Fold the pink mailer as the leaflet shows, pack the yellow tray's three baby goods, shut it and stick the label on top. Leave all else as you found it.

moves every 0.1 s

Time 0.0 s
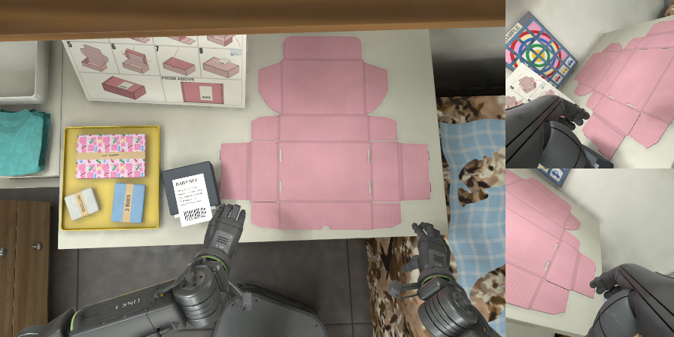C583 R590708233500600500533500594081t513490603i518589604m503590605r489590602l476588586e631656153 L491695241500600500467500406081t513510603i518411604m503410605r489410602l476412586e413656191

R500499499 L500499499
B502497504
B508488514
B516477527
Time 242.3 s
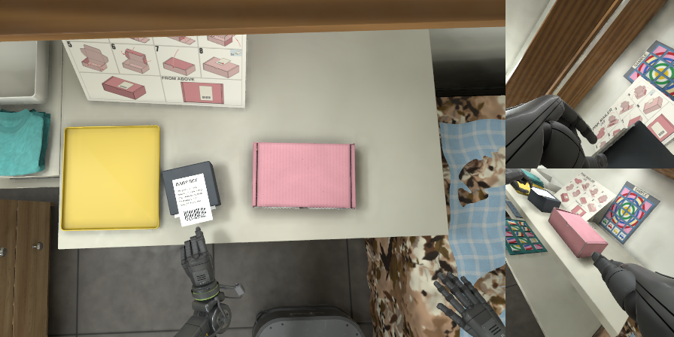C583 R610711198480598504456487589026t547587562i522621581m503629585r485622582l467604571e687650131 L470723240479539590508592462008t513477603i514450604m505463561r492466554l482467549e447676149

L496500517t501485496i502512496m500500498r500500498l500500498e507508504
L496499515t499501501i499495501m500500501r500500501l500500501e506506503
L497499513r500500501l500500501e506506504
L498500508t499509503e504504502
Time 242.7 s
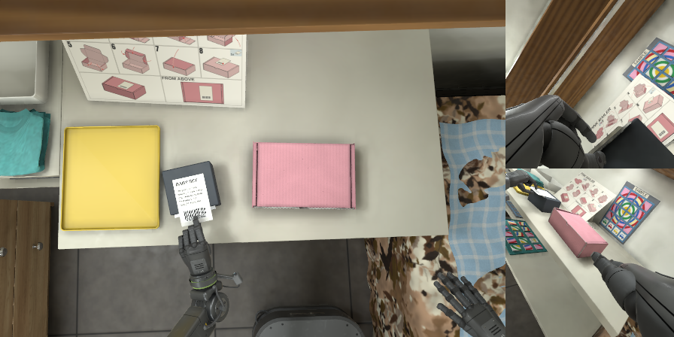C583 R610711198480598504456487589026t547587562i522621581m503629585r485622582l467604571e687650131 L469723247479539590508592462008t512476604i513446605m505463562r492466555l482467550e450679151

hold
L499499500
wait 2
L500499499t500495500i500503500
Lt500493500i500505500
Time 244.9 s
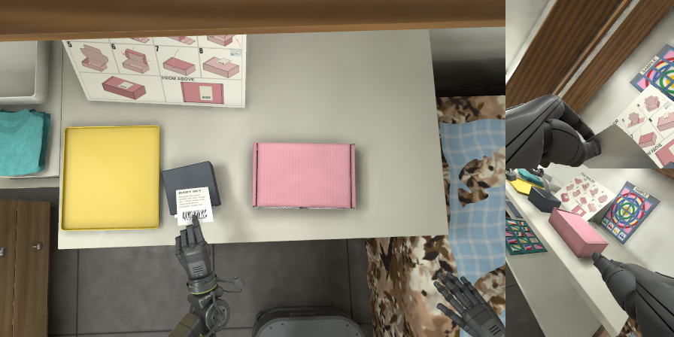C583 R610711198480598504456487589026t547587562i522621581m503629585r485622582l467604571e687650131 L471704247479539590508592461000t512463604i514455605m505463556r492467551l482467546e443672146

L542488496501505500500m500500498r500500498l500499498e507502511
L547495495501505500500
L548497495501505500500
L549497495500506500500m500499498r500499499l500499499
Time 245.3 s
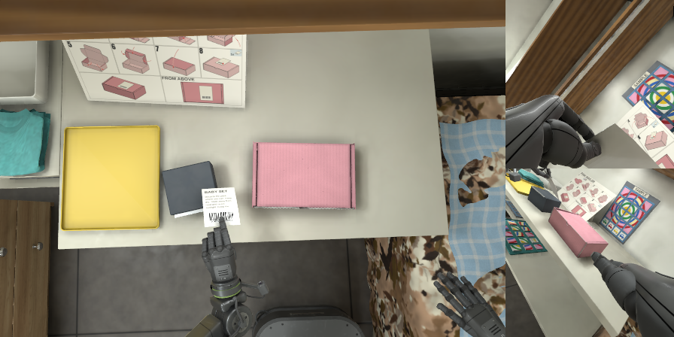C583 R610711198480598504456487589026t547587562i522621581m503629585r485622582l467604571e687650131 L485701247484539591506592462000t512463604i514455605m505463554r492467549l482466544e446673150

L548497495500506500500e516516510
L548498495500506500500e518520509
L548498495500505500500e520523507
L548498495500505500500r500499499e521521509
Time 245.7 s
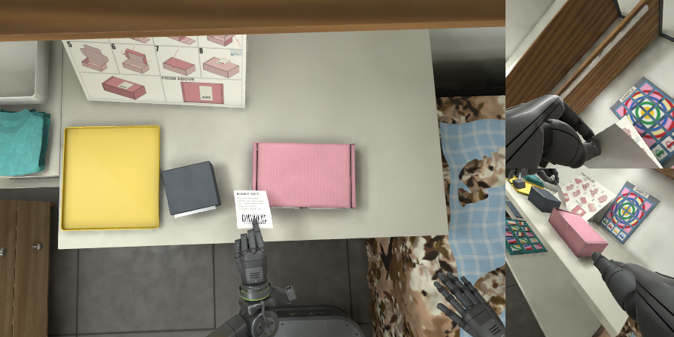C583 R610711198480598504456487589026t547587562i522621581m503629585r485622582l467604571e687650131 L505700245491539592503592461000t512463604i514455605m505462553r492466548l482465543e452680153

L548497494500505499500e523521508
L548497494500506499500e524522507
L548498495500506500500e525519509
L547498495501505500500e526515512
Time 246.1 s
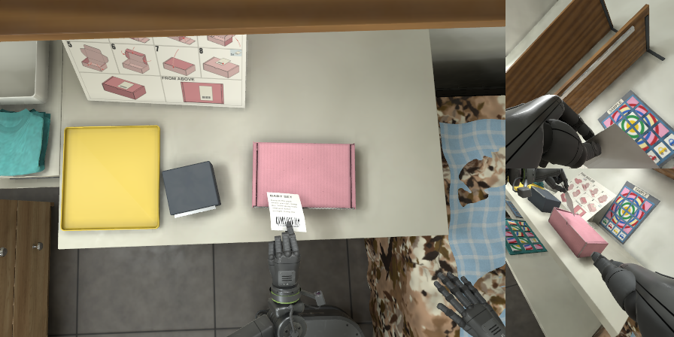C583 R610711198480598504456487589026t547587562i522621581m503629585r485622582l467604571e687650131 L523699244497539592501592461000t512463604i514455605m505462553r492465547l482465543e460687156

L545498495501505500500e527515510
L531498496e519511505
Le509506501
hold
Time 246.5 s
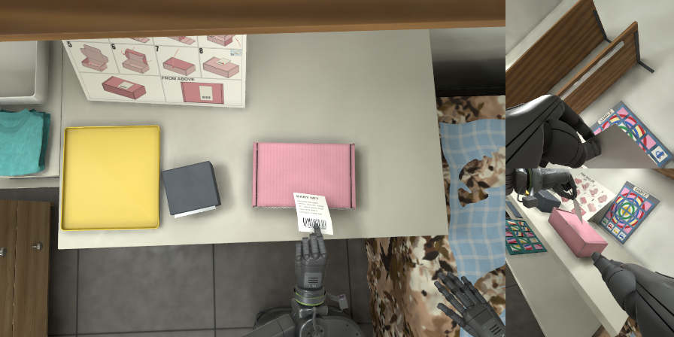C583 R611711198480598504456487589026t547587562i522621581m503629585r485622582l467604571e687650131 L535699243500539592499592461000t512463604i514455605m505462553r492465547l482465543e468691159

hold
hold
hold
hold
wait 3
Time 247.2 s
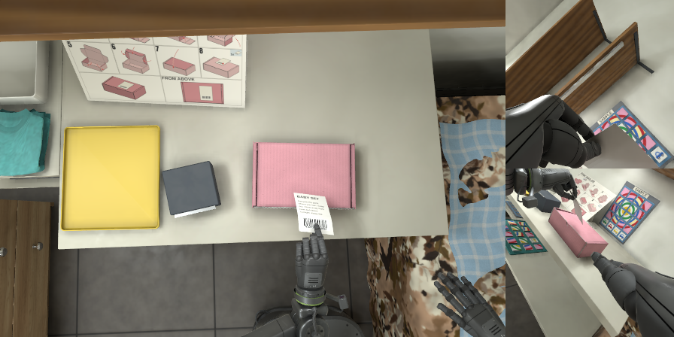C583 R610711198480598504456487589026t547587562i522621581m503629585r485622582l467604571e687650131 L535699243501539592499592461000t512463604i514455605m505462553r492465547l482465543e468691159

B504499500
B514498500
B528495500
L500502504t503491497i502512495r499499500 B539493500
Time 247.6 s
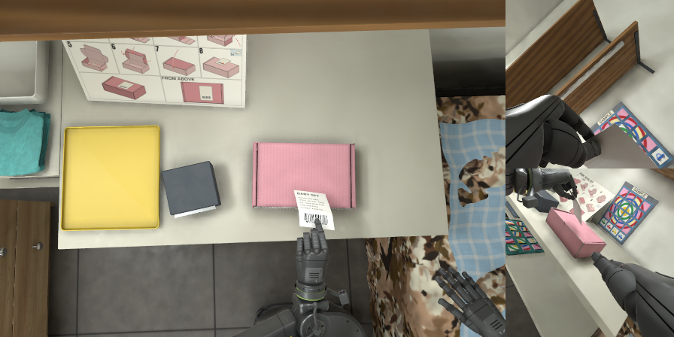C583 R611711202480598505456487589026t547587562i522621581m503629585r485622582l467604571e687650137 L536698247501538592499592462000t512463604i514455605m505462553r492465547l482465543e468691165

B543493500
B540494500
B531495500
B517497500
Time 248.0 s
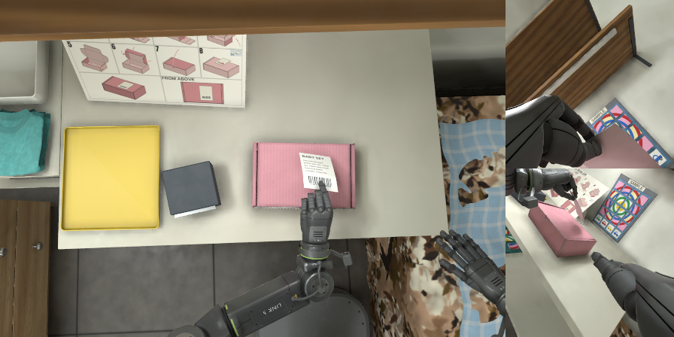C583 R613712220480598503456488589026t547587562i522621581m503629585r485622582l467604571e690650153 L538700266501539592499592461000t513463604i514455605m505462553r491464547l482465543e471691181

hold
hold
hold
hold
